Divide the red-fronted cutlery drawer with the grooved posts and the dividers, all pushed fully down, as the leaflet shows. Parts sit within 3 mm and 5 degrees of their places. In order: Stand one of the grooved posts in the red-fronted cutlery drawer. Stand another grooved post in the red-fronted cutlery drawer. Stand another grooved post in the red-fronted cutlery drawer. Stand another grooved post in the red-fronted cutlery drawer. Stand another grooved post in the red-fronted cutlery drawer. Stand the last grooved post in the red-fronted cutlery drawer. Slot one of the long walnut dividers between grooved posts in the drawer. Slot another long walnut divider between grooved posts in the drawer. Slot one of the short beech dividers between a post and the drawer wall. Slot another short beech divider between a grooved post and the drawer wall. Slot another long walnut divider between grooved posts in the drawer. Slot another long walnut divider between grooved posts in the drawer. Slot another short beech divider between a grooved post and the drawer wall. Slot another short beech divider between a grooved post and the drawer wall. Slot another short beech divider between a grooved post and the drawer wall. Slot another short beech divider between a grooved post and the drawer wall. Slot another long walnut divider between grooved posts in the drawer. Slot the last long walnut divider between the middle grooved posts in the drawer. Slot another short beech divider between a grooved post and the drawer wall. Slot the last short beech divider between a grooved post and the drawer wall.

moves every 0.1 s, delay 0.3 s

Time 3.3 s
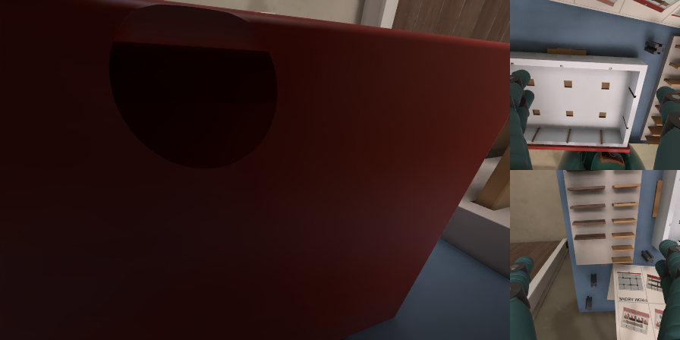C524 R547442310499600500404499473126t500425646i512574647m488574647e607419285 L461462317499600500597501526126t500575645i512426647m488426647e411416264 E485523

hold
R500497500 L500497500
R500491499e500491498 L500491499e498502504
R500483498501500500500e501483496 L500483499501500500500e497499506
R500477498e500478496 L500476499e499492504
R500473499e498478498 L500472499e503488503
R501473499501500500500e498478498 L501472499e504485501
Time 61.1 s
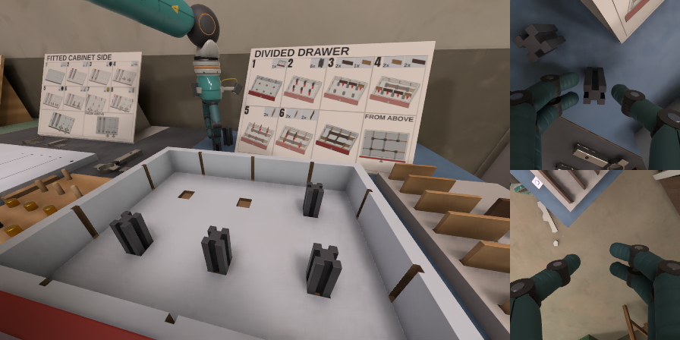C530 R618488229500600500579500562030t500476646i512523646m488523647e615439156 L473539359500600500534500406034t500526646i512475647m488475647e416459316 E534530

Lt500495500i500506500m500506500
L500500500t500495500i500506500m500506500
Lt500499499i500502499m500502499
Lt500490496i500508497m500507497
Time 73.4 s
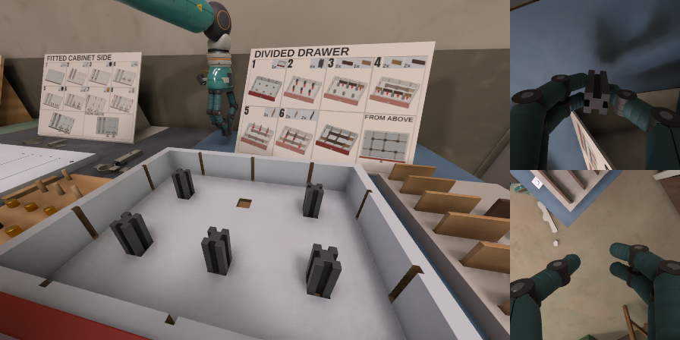C530 R618488229500600500579500562030t500476646i512523646m488523647e615439156 L478531373500600500551500586015t500518645i512486646m488485646e429461320 E534530

L506480453499496499500
L511488450499495500500
L515491449499495500500
L517495449499495500500
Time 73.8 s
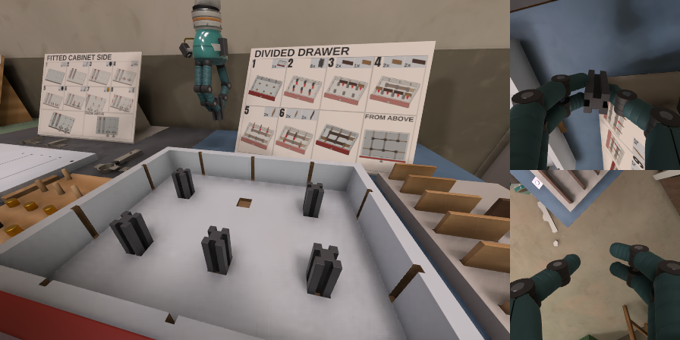C530 R618488229500600500579500562030t500476646i512523646m488523647e615439156 L477518359500600501546499589015t500518645i512486646m488485646e417449315 E534530

L517498449499495500500
L518502449499495500500
L519504450499495500500
L519510452499495500500e515497505
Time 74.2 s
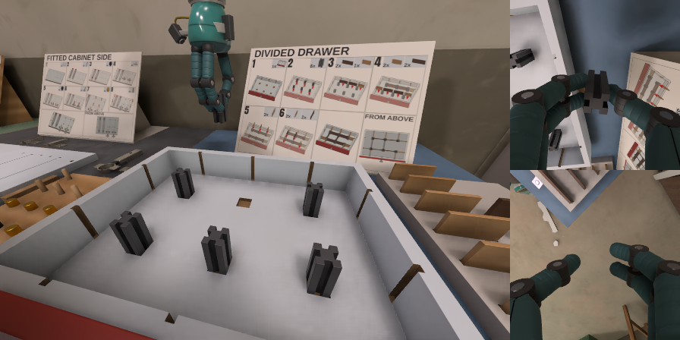C530 R618488229500600500579500562030t500476646i512523646m488523647e615439156 L482514337501600501539499592015t500518645i512486646m488485646e412445312 E534530

L517516454499495500500
L515525459499495500500
L512533467499495500500
L508534478499495499500
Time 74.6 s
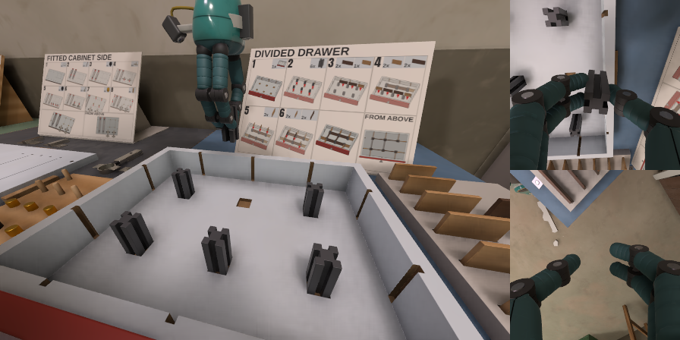C530 R617488229500600500579500562030t500476646i512523646m488523647e615439156 L491517313501600501531499595015t500518645i512486646m488485646e416445314 E534530

L504531488499495499500
L502524495500495499500
L501516498500496500500
L500508500500498500500
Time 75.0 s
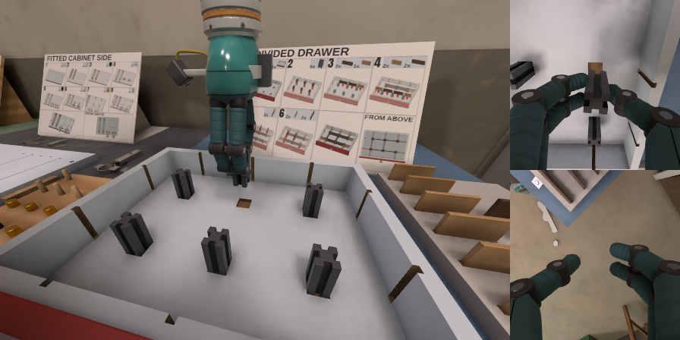C530 R618488229500600500579500562030t500476646i512523646m488523647e615439156 L496531300501600500524500597015t500518645i512486646m488485646e425450317 E534530

hold
hold
hold
L500500500
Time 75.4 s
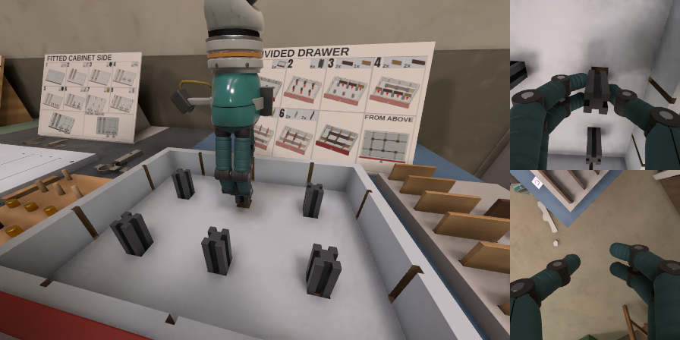C530 R618488229500600500579500562030t500476646i512523646m488523647e615439156 L496537299501600500519500598015t500518645i512486646m488485646e427454319 E534530

L500502501499499500500
L500503503498499501500
L500504503498499501500
L500504502499499501500
L500503501
L500502500
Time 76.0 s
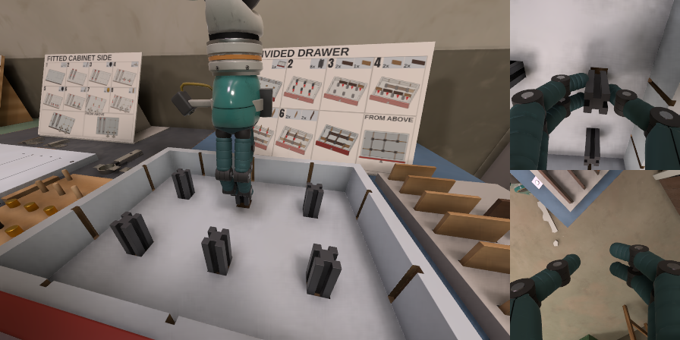C530 R618488229500600500579500562030t500476646i512523646m488523647e615439156 L496537300501600499518501598015t500518645i512486646m488485646e427455319 E534530

L500502500
L500503500
L500503500
L500503500
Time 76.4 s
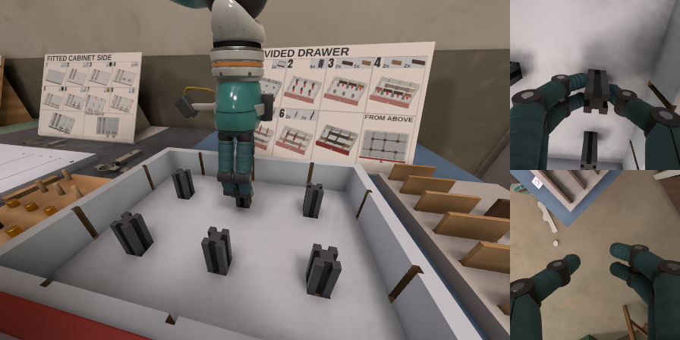C530 R618488229500600500579500562030t500476646i512523646m488523647e615439156 L496539300500600498517502598015t500518645i512486646m488485646e428455319 E534530

L500503500
L500503500
L500502500
hold
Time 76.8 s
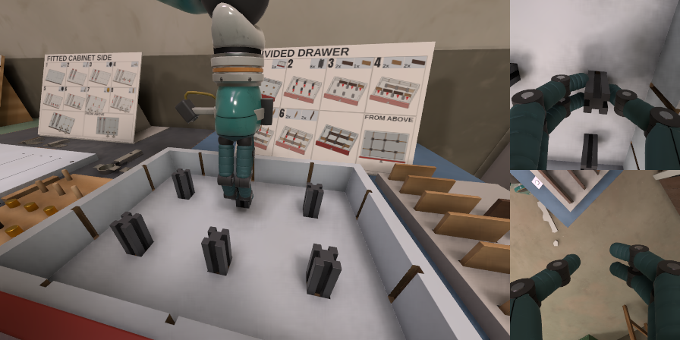C530 R618488229500600500579500562030t500476646i512523646m488523647e615439156 L496540300500600498517502598015t500518645i512486646m488485646e428456319 E534530

hold
L500502500
hold
L500502500
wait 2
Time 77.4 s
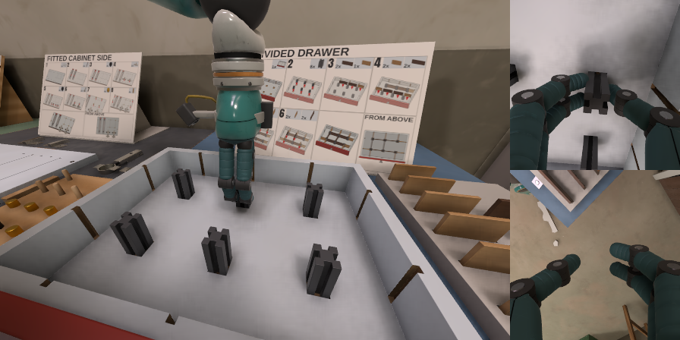C530 R618488229500600500579500562030t500476646i512523646m488523647e615439156 L496541300500600498517502598015t500518645i512486646m488485646e428457319 E534530

L500501500t500488496i500509497m500509497
L500500500t500501500i500501500m500501500
Lt500501500i500499500m500499500
Lt500502500i500497500m500497500
Lt500503500i500496500m500496500
Lt500505500i500492500m500493500
Lt500505500i500494500m500495500
Lt500502500
L500499500
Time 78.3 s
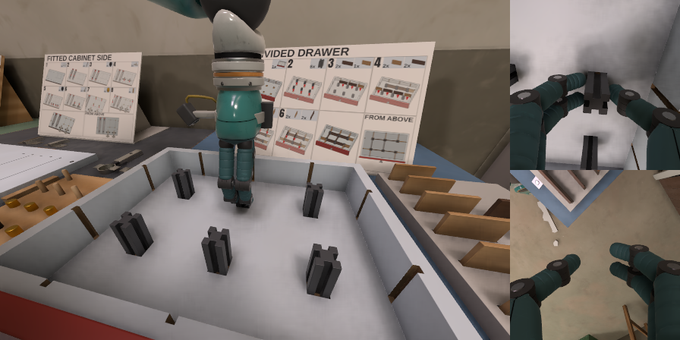C530 R618488229500600500579500562030t500476646i512523646m488523647e615439156 L496541300500600498517502598023t500522645i512482647m488481647e428457319 E534530

L500492500e499492499
L500482500
L500470500
L499461501
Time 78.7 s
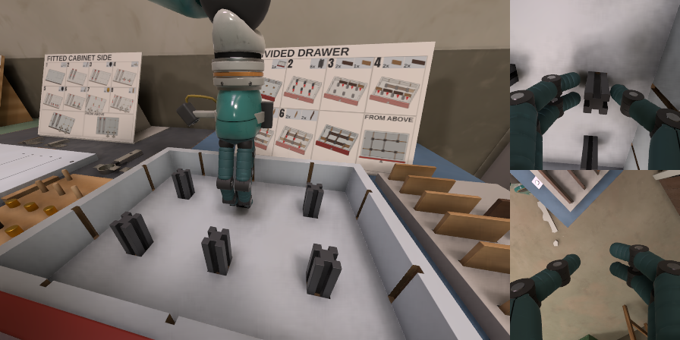C530 R618488229500600500579500562030t500476646i512523646m488523647e615439156 L496541300500600498517502598031t500525645i512477647m488477647e428457319 E534530

L496456504
L492454507500500500500
L487455512
L482457517e476482487
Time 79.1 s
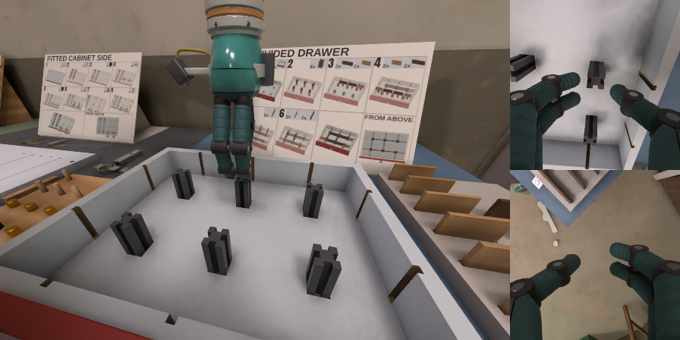C530 R618488229500600500579500562030t500476646i512523646m488523647e615439156 L496526301500600498517502598031t500525645i512477647m488477647e426450318 E534530

L478462522e473483485
L474466525501500500500e474490485
L471471528e474494485
L469476530
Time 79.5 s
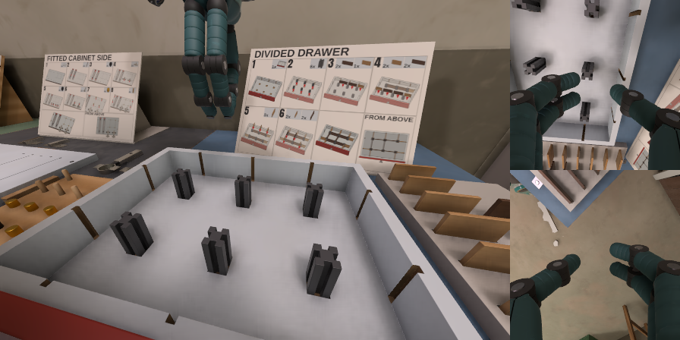C530 R618488229500600500579500562030t500476646i512523646m488523647e615439156 L491509306500600498517502598031t500525645i512477647m488477647e416441313 E534530

L469479530
L470483529
L474488525501500501500
L479491521
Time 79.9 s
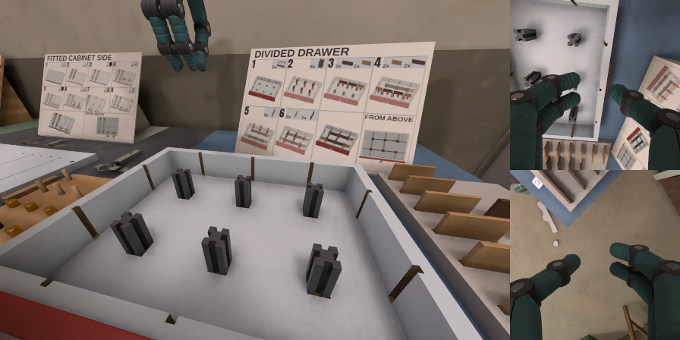C530 R618488229500600500579500562030t500476646i512523646m488523647e615439156 L478496318501600499517501599031t500525645i512477647m488477647e404438306 E534530

L485494515
L490496510
L495498506
hold
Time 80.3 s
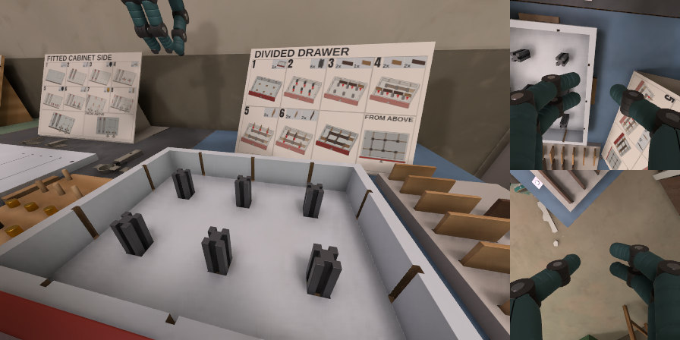C530 R618488229500600500579500562030t500476646i512523646m488523647e615439156 L467490329500600499517501598031t500525645i512477647m488477647e398438302 E534530

hold
hold
B498502503
B493507513
B485515527
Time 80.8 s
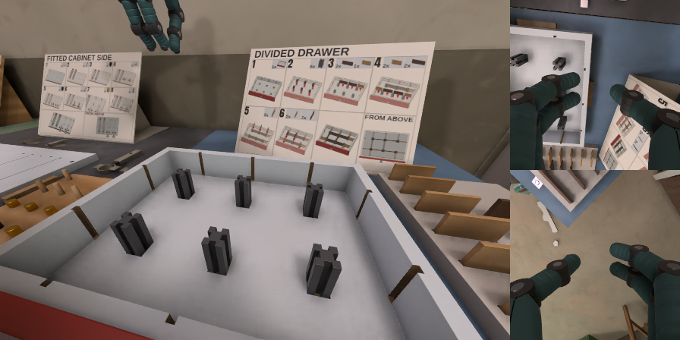C530 R618488229500600500579500562030t500476646i512523646m488523647e615439156 L464489332500600500517500599031t500525645i512477647m488477647e397438301 E534530

L496500499 B477522539
B472527547
B470528549
B472526546
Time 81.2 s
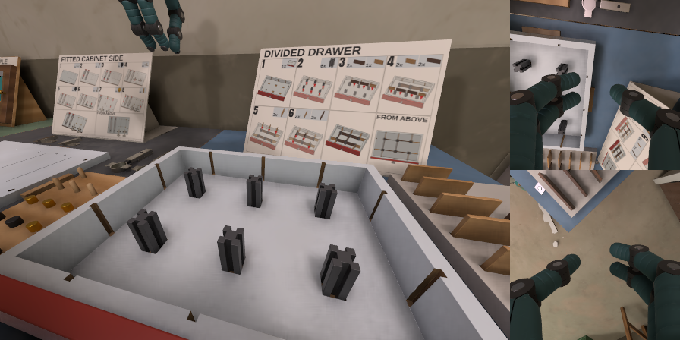C530 R618488229500600500579500562030t500476646i512523646m488523647e613439157 L464489332499600500517501599031t500525645i512477647m488477647e393438299 E533530

B478522538
B486515526
B494506512
hold
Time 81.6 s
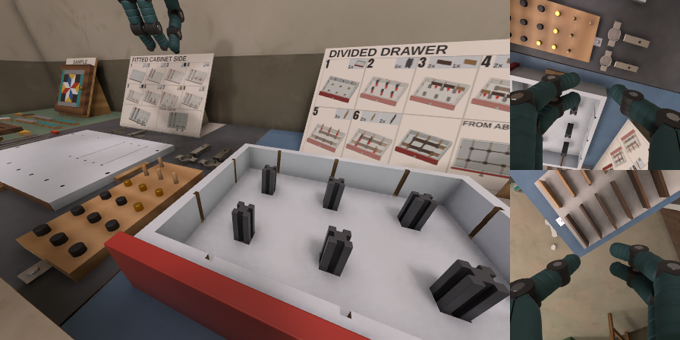C530 R617488229501600500579500562030t500476646i512523646m488523647e616439156 L464489331500600500517500599031t500525645i512477647m488477647e397438301 E534530

hold
hold
hold
hold
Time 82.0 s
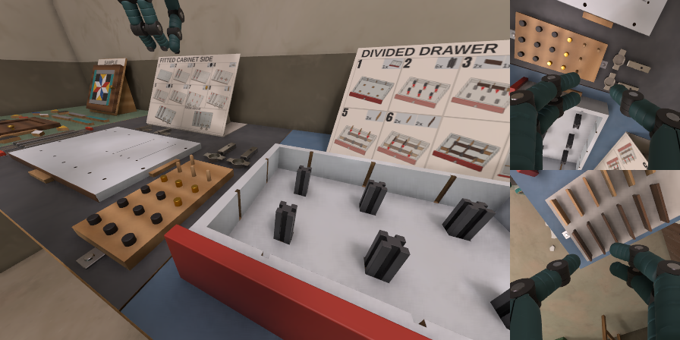C530 R617488229501600500579500562030t500476646i512523646m488523647e616439156 L464489331500600500517500599031t500525645i512477647m488477647e397438301 E534530

hold
hold
hold
hold
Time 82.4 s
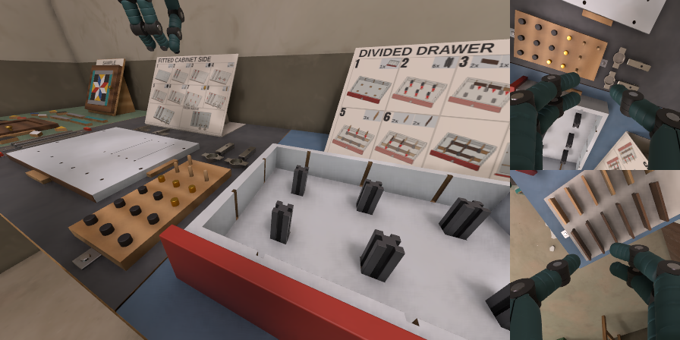C530 R617488229501600500579500562030t500476646i512523646m488523647e616439156 L464489331500600500517500599031t500525645i512477647m488477647e397438301 E534530

E499500
E486500
E460500
E427500
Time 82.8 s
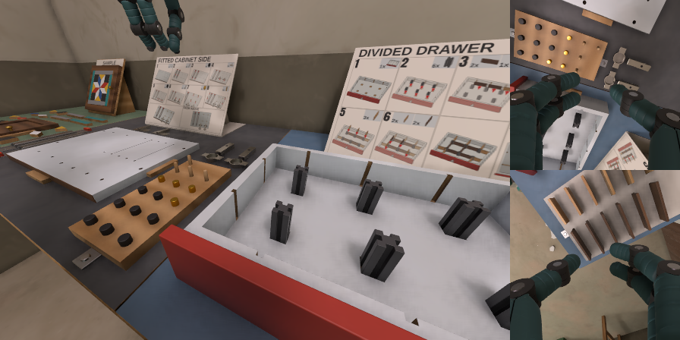C530 R618488229500600500579500562030t500476646i512523646m488523647e615439156 L464489331500600500517500599031t500525645i512477647m488477647e396438301 E534530

E395500
E372500
E359500
E359500
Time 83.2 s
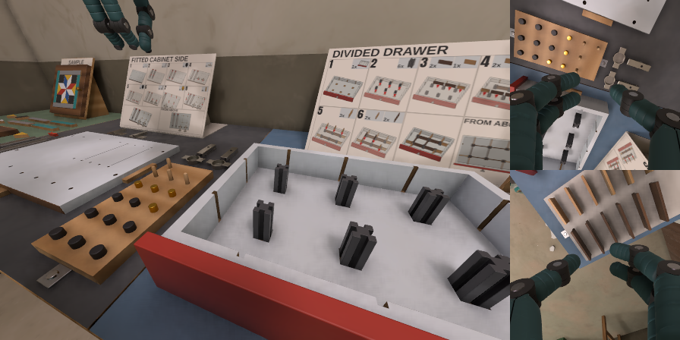C530 R616488240500600500572500569030t500476646i512523646m488523647e621439167 L454489327500600500508500600031t500525645i512477647m488477647e389438291 E528530

E371500
E395500
E429500
hold
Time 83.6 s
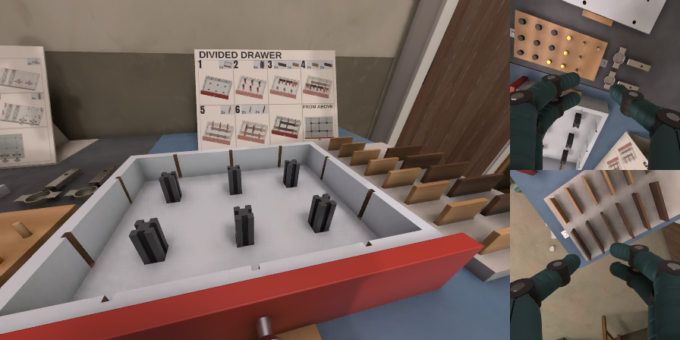C530 R584488304500600500518500598030t500476646i512523646m488523647e631439247 L401489279500600500448500585031t500525645i512477647m488477647e370438212 E492530

hold
hold
hold
hold
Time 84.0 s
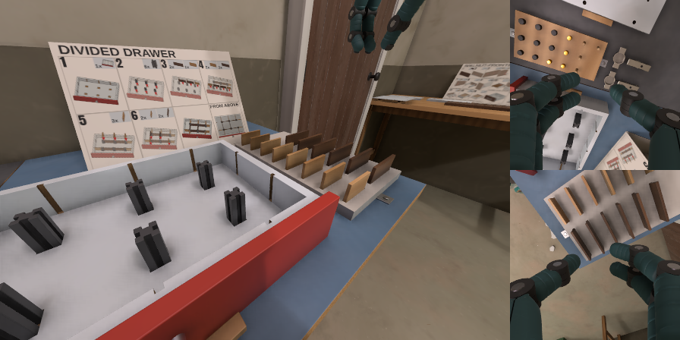C530 R548488328500600500481500598030t500476646i512523646m488523647e612439293 L387489239500600500420500560031t500525645i512477647m488477647e383438165 E471530

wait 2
R505508497500496500500t500505500i500496501m500495500
R510518494500492500500
R516529491500490500500t500505500i500496500m500495500
R520536489500490500500t500501500i500499500m500499500
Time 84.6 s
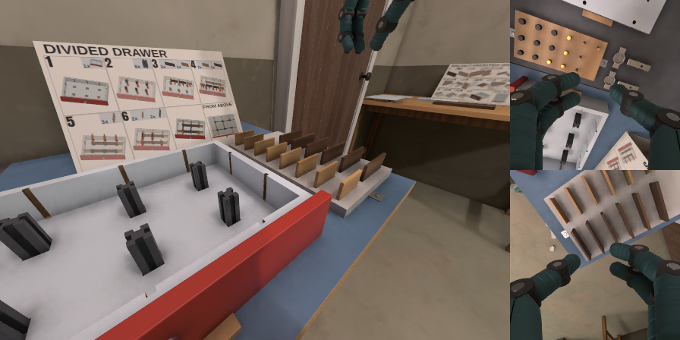C530 R547488329500600500479500598030t500476646i512523646m488523647e611439295 L386489237500600500419500559031t500525645i512477647m488477647e384438163 E470530

R522542488500490500500t500505498i500496499m500496499
R521545487499490501500t500502500i500496500m500497500
R518546488499490501500t500504499i500497499m500497499
R516545491500490500500t500507498i500495498m500495498
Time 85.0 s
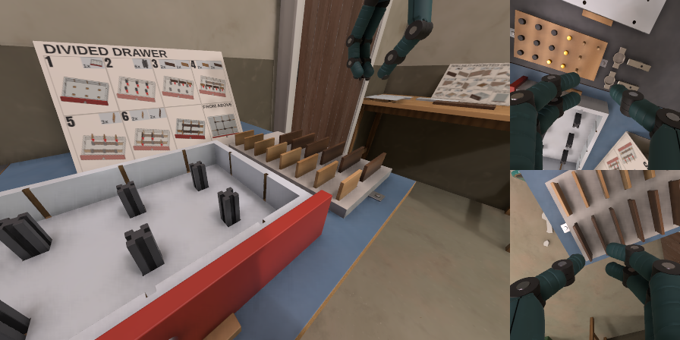C530 R553500325501600501466500594021t500481646i512520647m488519647e617441290 L386489237500600500419500559031t500525645i512477647m488477647e384438163 E470530

R512539493500490500500t500499500i500499500m500500501
R507532495500490500500t500497501m500501501
R503523498500490500500i500502501
R501516499500491500500
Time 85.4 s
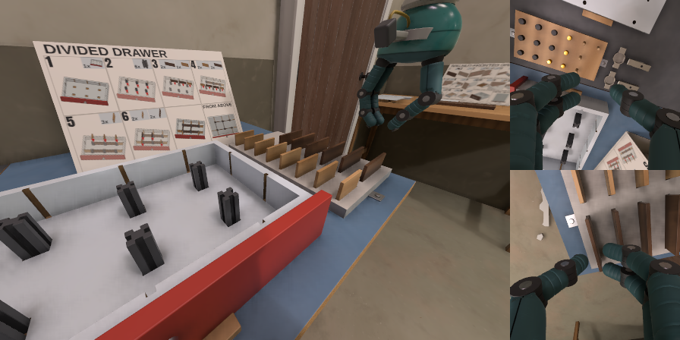C530 R561520321500600500452500588012t500486644i512515646m488515646e623443284 L386489237500600500419500559031t500525645i512477647m488477647e384438163 E470530

R500508500
hold
hold
hold
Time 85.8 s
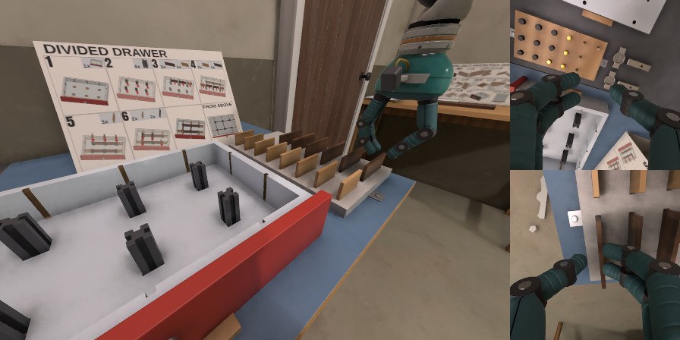C530 R563531319500600500440500580015t500483645i512516646m488516647e622445285 L386489237500600500419500559031t500525645i512477647m488477647e384438163 E470530

hold
hold
R499499500
hold
R500500500500499500500
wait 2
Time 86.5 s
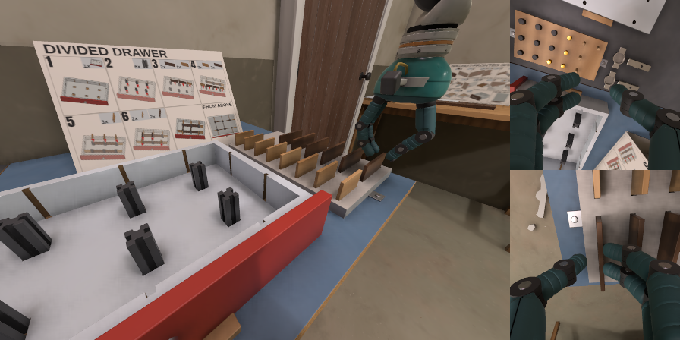C530 R563531319500600500439500579016t500483645i512516646m488516647e622445286 L386489237500600500419500559031t500525645i512477647m488477647e384438163 E470530

R500505504500499500500
R500510507500498501500
R500514505
R500516502t500504500i500496500m500496500
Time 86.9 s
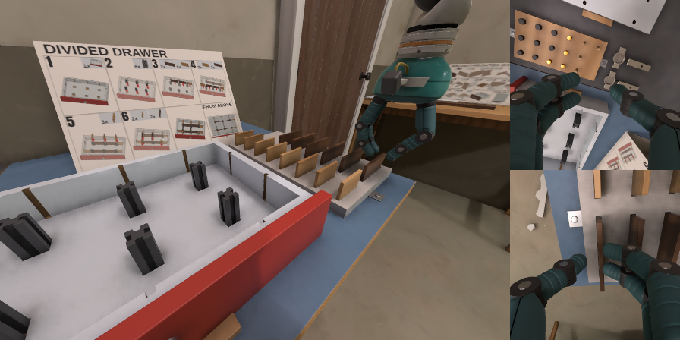C530 R563531320500600500438500579016t500483645i512516646m488516647e622445286 L387489237500600500419500559031t500525645i512477647m488477647e384438163 E470530

R500513500m500495500
R500507500t500505500i500496500m500495500
R499503500t500505500i500495500m500495500
Rt500504500m500495500
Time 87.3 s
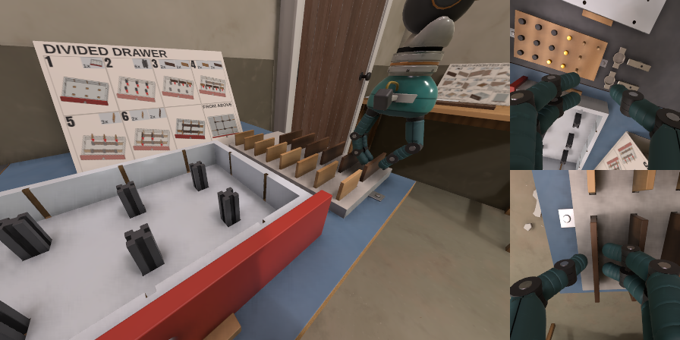C530 R563537321500600500437500578015t500484645i512516646m488515647e621447288 L387489237500600500419500559031t500525645i512477647m488477647e384438163 E470530

R500500500t500505500i500495500m500495500
Rt500501500i500499500m500499500
R500498500t500508496i500494497m500493497
R500490500t500517491i500488494m500486493
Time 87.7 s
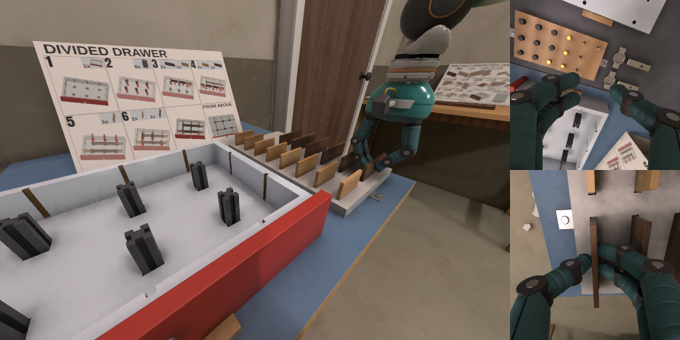C530 R563539321500600500437500578003t500489646i512510647m488509647e620447289 L387489237500600500419500559031t500525645i512477647m488477647e384438163 E470530

R499479500t500523487i500483491m500481490
R494468499t500521488i500484492m500482491
R486462496t500521488i500484492
R474465493m500482491
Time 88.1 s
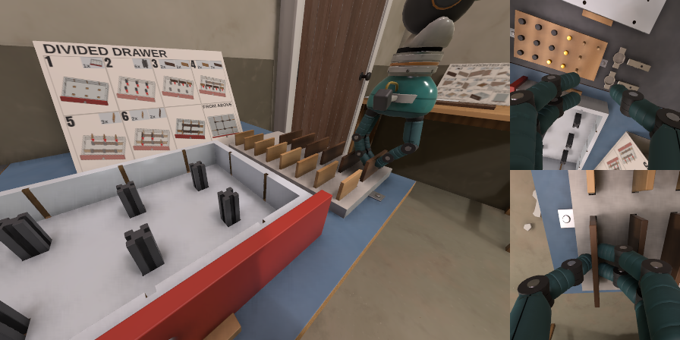C530 R563537321500600500437500578001t500491645i512509646m488509647e621447288 L386489237500600500419500559031t500525645i512477647m488477647e384438163 E470530

R462471490e482498518
R454479487500500500500e475498525
R450486486
R449493485
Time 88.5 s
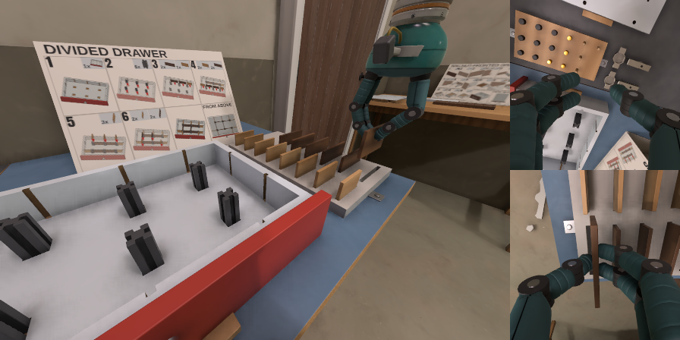C530 R554521319499600500437499578000t500491645i512509646m488508646e620444288 L387489237500600500419500559031t500525645i512477647m488477647e384438163 E470530

R448497485500500500500
R448498486
R448498486e452502525
R448498486501501501500e450499520
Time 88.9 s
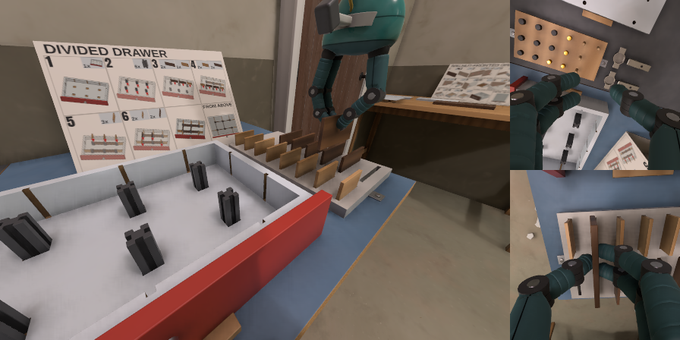C530 R535515314499600500437499578000t500491645i512509646m488508646e607445300 L387489237500600500419500559031t500525645i512477647m488477647e384438163 E470530

R448498485e447499516
R449499485
R449500485
R448499486
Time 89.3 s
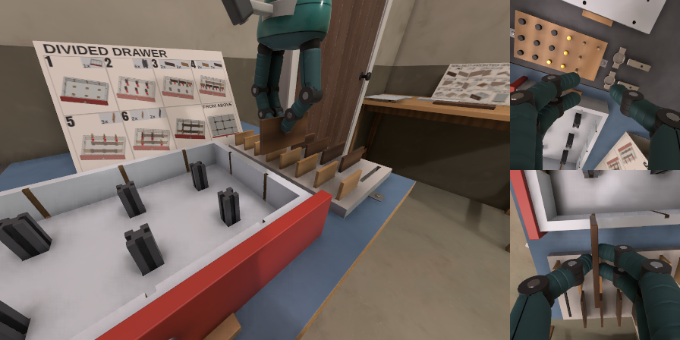C530 R509514307499600501438499578000t500491645i512509646m488508646e585446311 L387489237500600500419500559031t500525645i512477647m488477647e384439163 E470530

R448498486501500501500
R449498485e448499496
R449499485e448499492
R448500485
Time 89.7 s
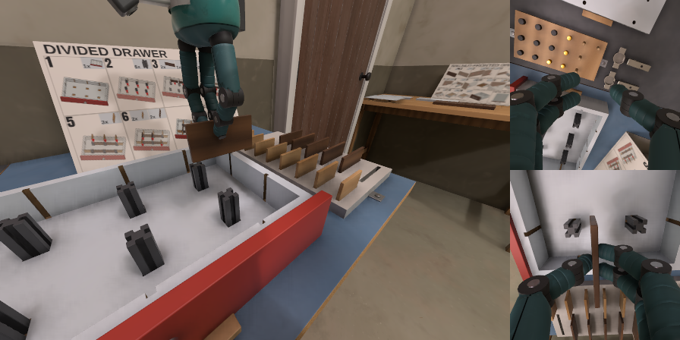C530 R486514301499600501438499578000t500491645i512509646m488508646e561447315 L387489237500600500419500559031t500525645i512477647m488477647e384438163 E470530

R449501486
R450502486501500501500
R453505486
R460509488
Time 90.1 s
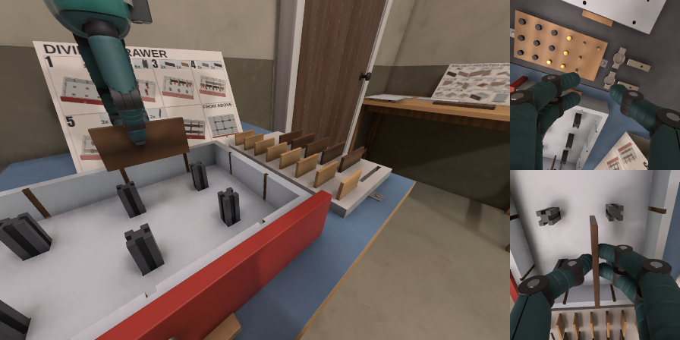C530 R463514294499600502438498578000t500491645i512509646m488508646e538447312 L386489237500600500419500559031t500525645i512477647m488477647e384438163 E470530

R469512492e473507484
R481513496501500501500
R491511498
R498508499
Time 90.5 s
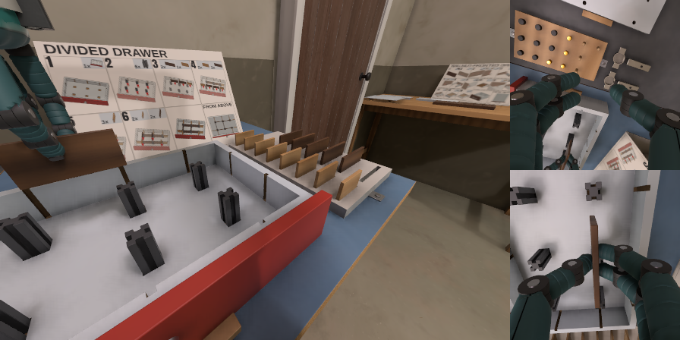C530 R444517289499600502438498578000t500491645i512509646m488508646e518451304 L387489237500600500419500559031t500525645i512477647m488477647e384438163 E470530

R500502500500500501500
hold
hold
hold
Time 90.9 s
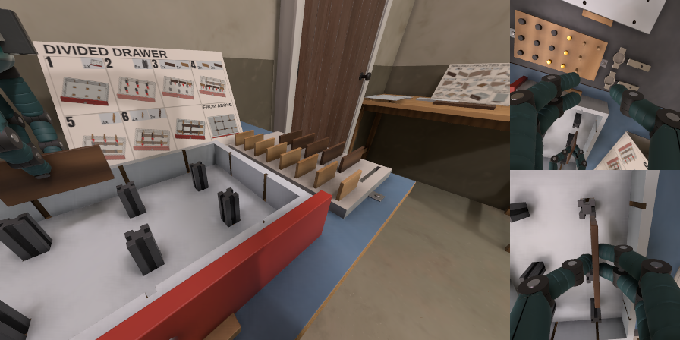C530 R441521288499600503438497578000t500491645i512509646m488508646e513453301 L386489237500600500419500559031t500525645i512477647m488477647e384439163 E470530

R501502499
R501504499501500501500
R502505499501499501500
R502505498501499500500
R502506498501499500500
